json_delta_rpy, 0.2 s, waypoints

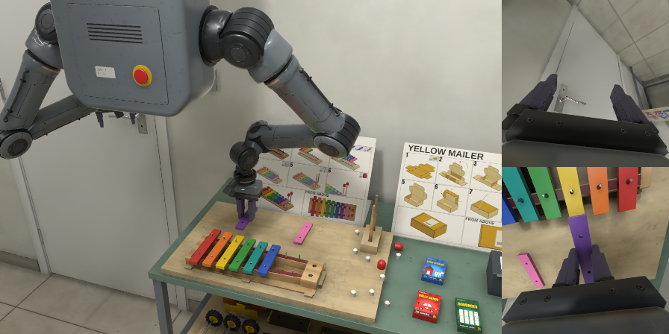R 242 -147 97, 0 0 -100, 1 100 0, 25. L 348 365 313, 39 27 -88, -57 82 0, 94. Base. Camera -972 -651 944, 83 33 -46, 36 -93 -3

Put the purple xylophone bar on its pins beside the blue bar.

{"right": {"position": {"x": -33.9, "y": -38.1, "z": 0.3}, "rotation": {"roll": 0.0, "pitch": 0.1, "yaw": 0.0}, "grip": 0.00}, "left": {"position": {"x": 0.0, "y": 0.0, "z": 0.1}}, "base": {"forward": -0.1, "left": 0.0, "turn_left": 0.0}}
